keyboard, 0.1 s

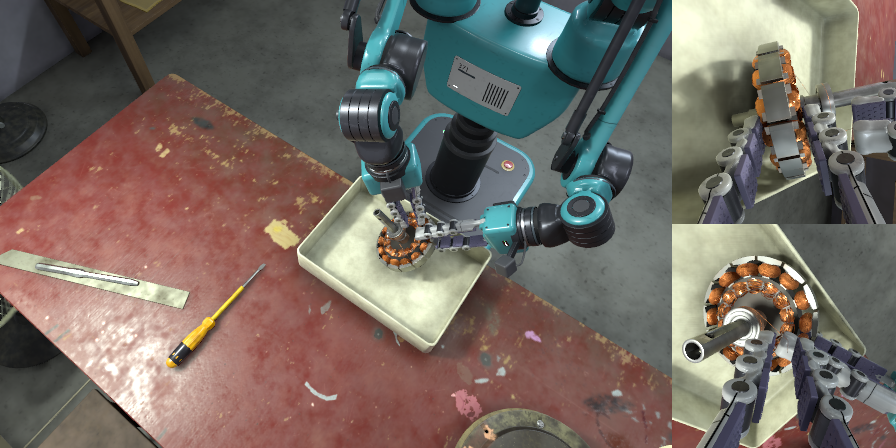R 135 698 395, 35 94 -6, 94 -35 1, 16. L 179 751 376, -79 59 17, -58 -81 12, 32. Camera 830, 0 88 48, 100 0 0

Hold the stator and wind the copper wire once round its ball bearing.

R> a7 r14 w1 L> z15
